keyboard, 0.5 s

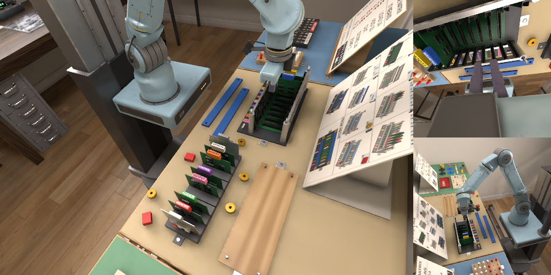R 147 428 550, 1 100 1, -47 2 -88, 14. Base. Camera 567, -9 76 65, 99 11 0

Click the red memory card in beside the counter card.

> a74 s98
